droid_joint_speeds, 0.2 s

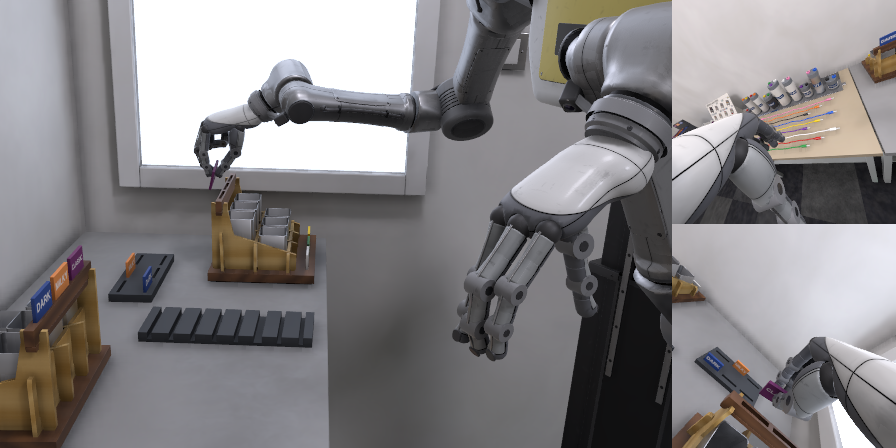R joints -30 37 28 111 24 -49 17, 331 -726 221, 12 -25 -96, 87 -45 23, 1, tips 17 41 134, 25 58 135, 7 57 135, -11 46 61. L joints 8 -2 -17 144 -12 -115 10, 444 199 322, 0 0 -100, -100 0 0, 104, tips 9 10 133, 25 -112 135, 6 -113 135, -11 -113 131. Torso joints 873. Base. Camera 852 540 560, -51 -80 -31, -85 53 4

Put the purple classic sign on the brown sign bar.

[-0.16, -0.27, 0.00, 0.24, -0.36, 0.14, -0.04, 1.00, 0.000, 0.000, 0.000, 0.000, 0.000, 0.000, 0.000, 0.000, 0.000, 0.000, 0.000, 0.000, 0.00, 0.00, -0.01, -0.01, -0.01, 0.00, 0.00, 0.00, 0.000, 0.000, 0.000, 0.000, 0.000, 0.000, 0.000, 0.000, 0.000, 0.000, 0.000, 0.000, 0.000, 0.000, 0.000, 0.00]
